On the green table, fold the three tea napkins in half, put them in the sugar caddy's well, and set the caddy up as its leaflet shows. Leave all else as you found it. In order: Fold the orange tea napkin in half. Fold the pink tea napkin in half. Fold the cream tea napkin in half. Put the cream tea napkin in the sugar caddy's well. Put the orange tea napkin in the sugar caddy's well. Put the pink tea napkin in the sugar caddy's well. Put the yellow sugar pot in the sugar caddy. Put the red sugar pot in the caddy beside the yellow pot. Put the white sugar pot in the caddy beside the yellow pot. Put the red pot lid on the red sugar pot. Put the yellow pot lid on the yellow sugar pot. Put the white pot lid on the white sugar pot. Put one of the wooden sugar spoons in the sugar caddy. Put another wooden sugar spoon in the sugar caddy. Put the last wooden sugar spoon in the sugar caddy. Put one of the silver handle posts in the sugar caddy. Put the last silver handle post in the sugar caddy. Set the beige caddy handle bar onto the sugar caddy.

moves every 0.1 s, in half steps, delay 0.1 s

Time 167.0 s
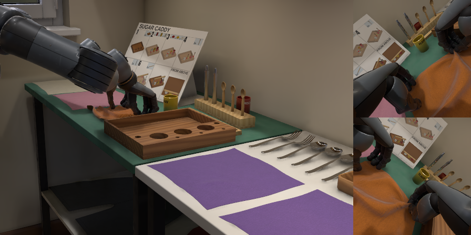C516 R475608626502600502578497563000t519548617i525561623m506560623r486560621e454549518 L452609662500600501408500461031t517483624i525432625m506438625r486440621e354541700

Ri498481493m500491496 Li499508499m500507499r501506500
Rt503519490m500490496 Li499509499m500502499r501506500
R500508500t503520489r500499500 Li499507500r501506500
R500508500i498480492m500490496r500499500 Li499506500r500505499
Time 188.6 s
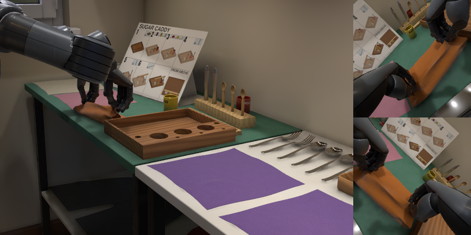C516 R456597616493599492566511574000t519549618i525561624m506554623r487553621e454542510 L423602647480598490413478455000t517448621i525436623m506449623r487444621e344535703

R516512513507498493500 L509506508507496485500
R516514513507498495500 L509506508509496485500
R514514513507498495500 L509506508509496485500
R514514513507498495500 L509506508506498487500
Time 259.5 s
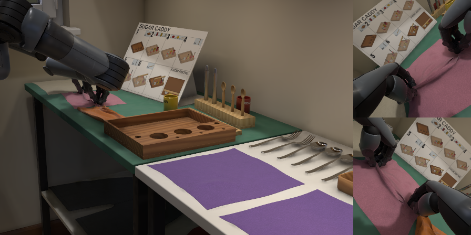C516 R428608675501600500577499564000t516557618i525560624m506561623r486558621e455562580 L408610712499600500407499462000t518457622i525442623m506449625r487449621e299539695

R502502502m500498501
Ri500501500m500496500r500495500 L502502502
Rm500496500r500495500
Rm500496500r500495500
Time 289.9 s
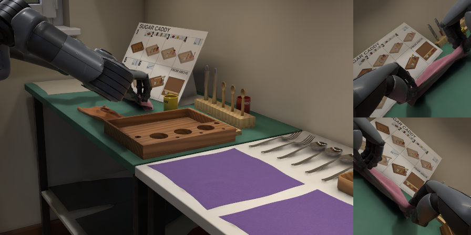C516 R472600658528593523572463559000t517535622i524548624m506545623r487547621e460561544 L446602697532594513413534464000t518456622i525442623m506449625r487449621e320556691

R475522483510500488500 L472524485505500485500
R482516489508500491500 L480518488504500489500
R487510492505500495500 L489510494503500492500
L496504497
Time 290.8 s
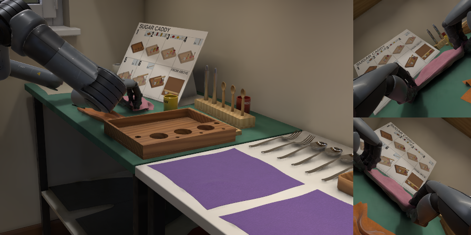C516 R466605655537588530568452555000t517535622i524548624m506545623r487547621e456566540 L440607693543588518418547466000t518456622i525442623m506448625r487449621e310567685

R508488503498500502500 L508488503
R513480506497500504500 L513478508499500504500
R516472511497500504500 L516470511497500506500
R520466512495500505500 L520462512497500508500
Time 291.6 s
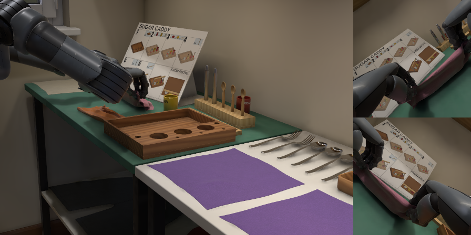C516 R471596658533590527570457557000t517535622i524548624m506545623r487547621e460561543 L445598696537592515416540465000t518456622i525442623m506449625r487449621e318556691

R522466512495500505500e514476513 L522460514499500506500e528458515
R522466514495500505500e514476515 L522464512497498508500e530456514
R524468515497500506500e511480516 L524466515497498508500
R529474518495500505500 L530470516497500506500
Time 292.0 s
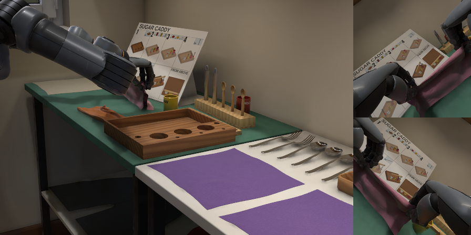C516 R476588661529593523572463558000t517535622i524548624m506545623r487547621e463556546 L451589700532594513414534463000t518456622i525442623m506449625r487449621e324547694

R533480518495500505500 L531474518499500506500
R533480520497500506500 L533476520499500508500
R533482520497500504500 L533478520497500508500
R533486520495500503500 L533478518497500506500
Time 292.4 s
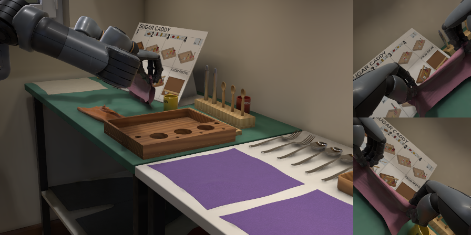C516 R483583665525595520574468559000t517535622i524548624m506545623r487547621e465553550 L457583704527596511412529463000t518456622i525442623m506449625r487449621e332541694

R531490520495500503500 L531484518499500504500
R528504515497500504500 L528498515500500502500
R520516512 L520510514500500502500
R513518508 L513512508
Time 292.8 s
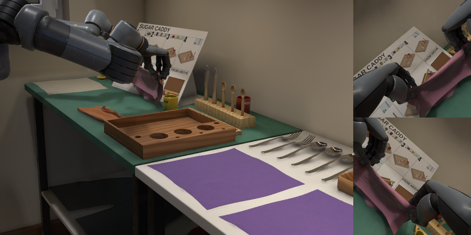C516 R489581669522596517575472560000t517535622i524548624m506545623r487547621e466552554 L464581708523597510411525463000t518456622i525442623m506449625r487449621e340537692

R507514505 L508510503
L504506503
hold
hold
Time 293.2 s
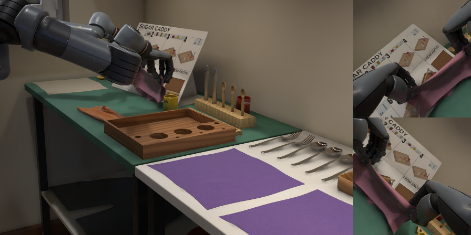C516 R491584670522596517575472560000t517535622i524548624m506545623r487547621e465553556 L466583709523597510411525462000t518456622i525442623m506449625r487449621e343538691

hold
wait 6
R500502498 L498504500
R498506498 L496510499
R496512497 L496520497
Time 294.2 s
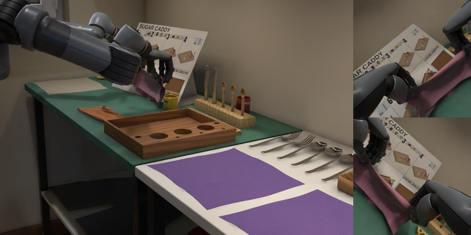C516 R491584670522596518575472560000t517535622i524548624m506545623r487547621e465553555 L466583709523597510411525462000t518456622i525442623m506449625r487449621e342538691

R494518497 L494528497
R494520497e498502498 L494534497
R493520495e498502498 L493534495
R489516492e499504494 L489528492500500498500
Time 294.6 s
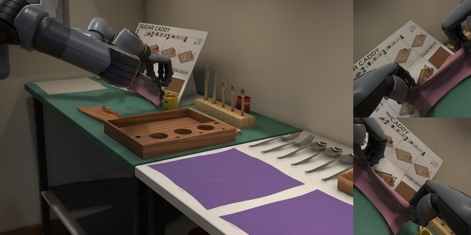C516 R490588669522596517575472560000t517535622i524548624m506545623r487547621e465554555 L465589708523597510411525462000t518456622i525442623m506449625r487449621e342541691

R482512489 L481522490501500496500
R474508485502502498500 L474512487501500496500e472514507
R471506482503502496500 L469508482501500496500e466510508
R469504480503500496500 L467506482501500496500e464512508
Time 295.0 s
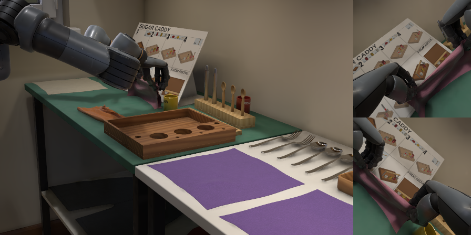C516 R487591667522596518575471560000t517535622i524548624m506545623r487547621e464555552 L461594706525596510411527463000t518456622i525442623m506449625r487449621e337545691

R469504480503500496500 L469506480503500496500e464516506
R469504480503500496500 L471504480503500494500e465516504
R469504482503500496500 L469506482
R469502482503500496500 L469506482501500496500
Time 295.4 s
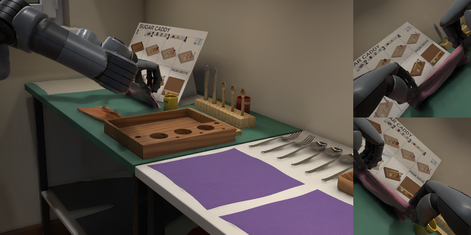C516 R480592663525595520574468559000t517535622i524548624m506545623r487547621e463557548 L455595702528595512412531463000t518456622i525442623m506449625r487449621e329548692

R469506482503500496500 L469508482501500494500
R471512482505500495500 L472512485503500494500
R474520485505500493500 L474518485503500492500
R478524486507500493500 L478524486504500491500
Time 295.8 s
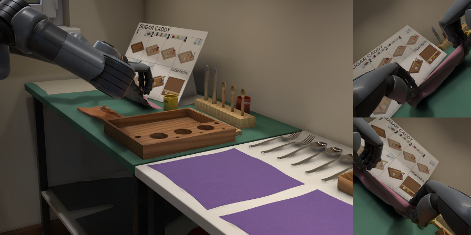C516 R473594659529593523573464558000t517535622i524548624m506545623r487547621e461559545 L448597698532594513414535463000t518456622i525442623m506449625r487449621e322552692

R478526486507500493500 L478526488504500491500
R478528488505500493500 L478526488503500492500
R478528488505500493500 L480526488503500492500
R480526488505500495500 L482526489503500492500
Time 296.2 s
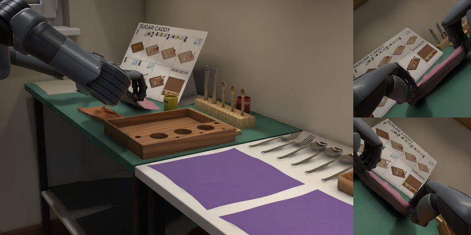C516 R469599657534590527570457556000t517535622i524548624m506545623r487547621e459563542 L443602695538591516416541464000t518456622i525442623m506449625r487449621e315560689

R484524489505500495500 L482526489503500492500
R487518492e497504495 L487518494
R491512494502500498500 L492512497500500498500
R496506497 L496506497e496500501
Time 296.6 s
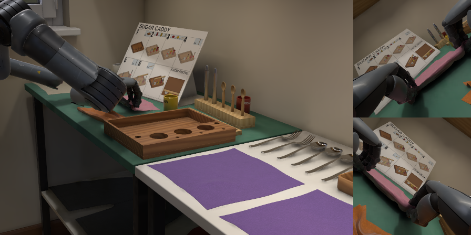C516 R465604654537588530569452555000t517535622i524548624m506545623r487547621e457566540 L440607693542589518418546465000t518456622i525442623m506448625r487449621e310566685

Le498496502
hold
hold
hold
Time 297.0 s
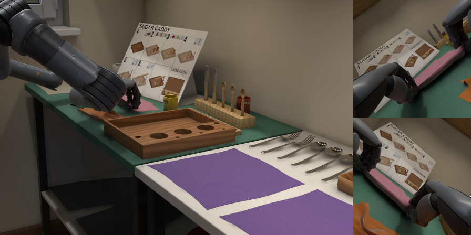C516 R465605654538588530569452555000t517535622i524548624m506545623r487547621e456566540 L439607693543589518418546465000t518456622i525442623m506448625r487449621e310566685

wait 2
R500498500t505533484 L500498500t504467481
R498498500t503526490i499485493m500496497r500503500 Lt503476488i499513495m500508495r500499500
R498496500t501513497i500499498m500504499r499507500 L498496500t500493497i499506499m500500498r500495500
Rt500499501i501512501m500513501r499510500 Lt499509501i500498501m500492500r499492500
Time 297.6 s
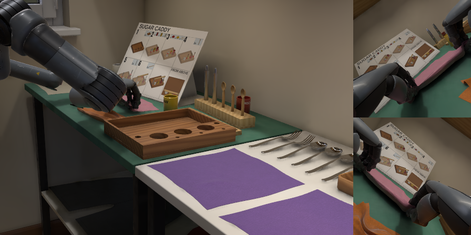C516 R465605654538588530569452555000t517536622i524549624m506546624r487549621e456566540 L439607693542589518418546465000t518456622i525441623m506448625r487448621e310566685

R498498500t500501501i501509501m500509501r499506500 L498496500t499509502i500501501m500494500r499494500
R496498497500498500500t500493502i501511499m500513501r499508500 Lt499515502i501494501m500489500r499492500
R494496497t500496501i500503499m500505500r500504500 L496496497t499507501i500498500m500496500r500497500
R489496494498500500500t500492500i501506499m500508500r499508500 L489496492t500508500i501493500m500493500r499493500
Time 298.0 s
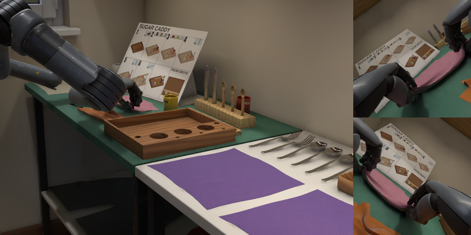C516 R464604654537588530568452555009t517535624i525561624m506560624r486559621e456566539 L439607693542589518418546465013t517468624i525439625m506438624r486439621e310566685

R482496489498500502500t500497500i500501501m500501500r500503500 L480496488499502504500t500501500i500498500m500499500r500498500
R476494485497500504500t500493500i501506501m500506500r499507500 L474496485499502506500t500506500i501494500m500494500r499493500
R475492483495500505500t500497500i500502500m500502500r500503500 L474492485499500506500t500502500i500498500m500498500r500498500
R480486486492500509500t500493500i501507500m500507500r499507500 L478486488496500509500t500506500i501494500m500494500r499494500
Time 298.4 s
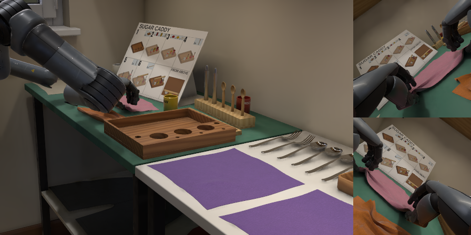C516 R461604652536589529569453556018t517530624i525564625m506564624r486564621e456566538 L435606691541590517417544466020t517472624i525435625m506435624r486435621e307564686

R485480491490500512500t500499500i500502500m500501500r500502500 L483480493493500515500t500502500i500498500m500498500r500498500
R492474497487500516500t500495500i500505500m500505500r500505500 L492474499490500521500t500504500i500496500m500496500r500496500
R498470502484500519500 L495470503489500524500
R496470509484500519500 L494468509492500523500
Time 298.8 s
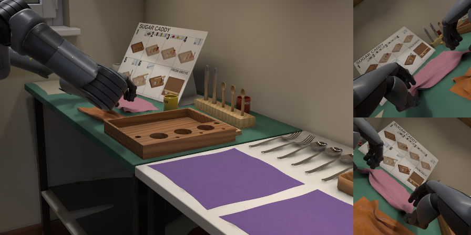C516 R457599650526594521573466559029t517524624i526570625m506570624r485570621e457564538 L431601689529595512413532463031t517477624i526430625m506429624r485429621e306557690

R492474513485500516500e514488535 L491472515492500519500i500499500r500499500e514442523
R489474516487500514500 L486474520493500517500
R489474518488500512500 L486476522493500517500
R488476520490500512500 L486476522493500517500
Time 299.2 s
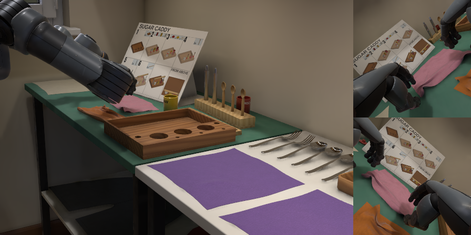C516 R454593652514598511576482562033t517522624i526572625m506572624r485572621e460562545 L428595692515599507409517462033t517478624i526428625m506428624r485428621e309544695

R488478520490500512500 L488476522493500515500
R489480518490500512500 L488476520493500515500
R491480517490500510500 L489480518496500513500
R494484513492500509500 L491484515496500509500
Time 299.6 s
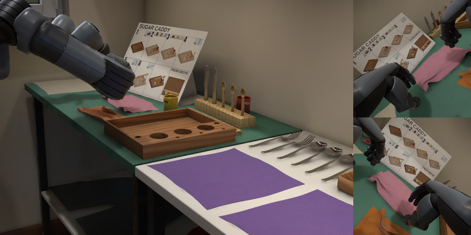C516 R451589656505600504577494563033t517522624i526572625m506572624r485572621e461562553 L425590697504600501408504462034t517478624i526428625m506428624r485428621e310536697

R497490508 L494490509497498508500
R497496504500500502500 L497496504
L500498500
hold
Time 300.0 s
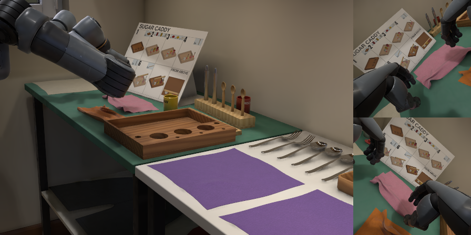C516 R451587658501600501578498563033t517522624i526572625m506572624r485572621e461561557 L424589698499600500408499461034t517478624i526428625m506428624r485428621e311533698

hold
L495502507
L487504514500502502500
L475508526
L465510534499500504500
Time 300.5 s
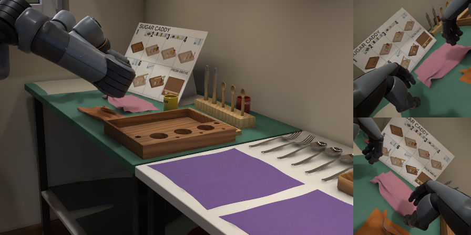C516 R451587658501600501578498563033t517522624i526572625m506572624r485572621e461561557 L423589700499600500408499461034t517478624i526428625m506428624r485428621e310533698

L460514541497500506500
L457514545497500506500
L457514547499500506500
L457512545499502506500
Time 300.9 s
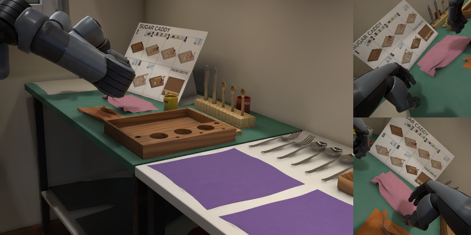C516 R451587658501600501578498563033t517522624i526572625m506572624r485572621e461561557 L414592708495600498408495462034t517478624i526428625m506428624r485428621e304531697

L457514545497502506500e480482498
L457514545497500506500
L459514545499500506500
L459514545499500506500
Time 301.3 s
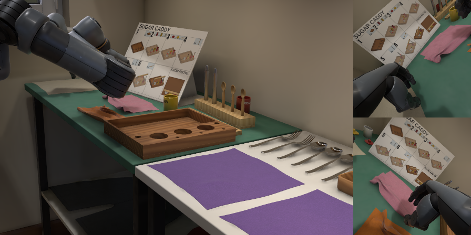C516 R451587658501600501578498563033t517522624i526572625m506572624r485572621e461562557 L405595718491600496408491463034t517478624i526428625m506428624r485428621e298528697

L462520542499500506500
L468526533497500506500
L480540521
L492546509
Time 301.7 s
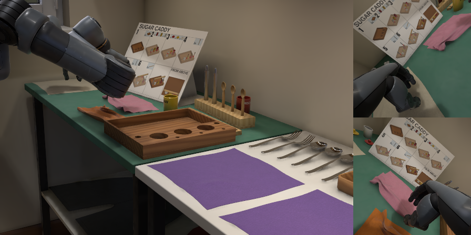C516 R451587658502600501578498563033t517522624i526572625m506572624r485572621e461562557 L397600727487599495408486463034t517478624i526428625m506428624r485428621e296528696

L498538502
L500524500
L500510498
L500504500
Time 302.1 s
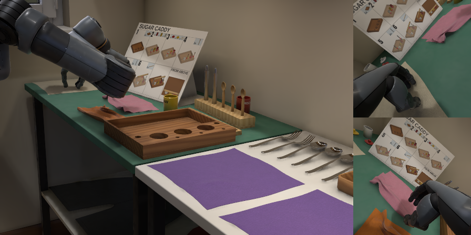C516 R451587658501600501578498563033t517522624i526572625m506572624r485572621e461562557 L395608728487599495408485463034t517478624i526428625m506428624r485428621e297532696

hold
L500500500
hold
L500500500
L498502500
L498504500
L500506500
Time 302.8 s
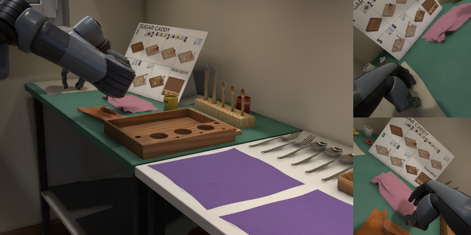C516 R451587658501600501578498563033t517522624i526572625m506572624r485572621e461562557 L395608728487599495408486463034t517478624i526428625m506428624r485428621e297532696

L500506500
L498506500
hold
R500500500
Li500498501
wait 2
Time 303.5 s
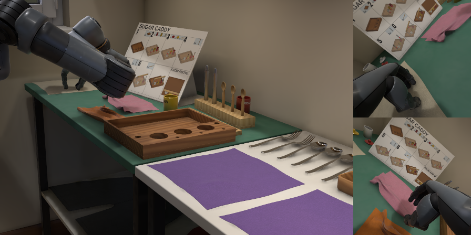C516 R450587657502600501578498563033t517522624i526572625m506572624r485572621e461562557 L395609728487599495408486463033t517478624i526429625m506428624r485428621e297532696

L498506498
L501506494i500497500
L504506489
L510506479
L513506474
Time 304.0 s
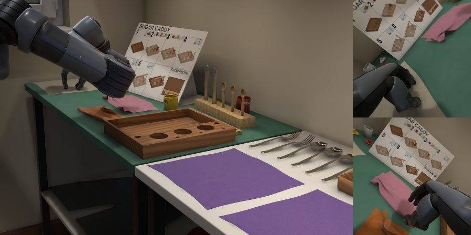C516 R450587658502600501578498563033t517522624i526572625m506572624r485572621e461562557 L396609728487599495408486463033t517478624i526429624m506428624r485428621e297532696

L515506472i500496501
L515506472
L513506472
L514506470
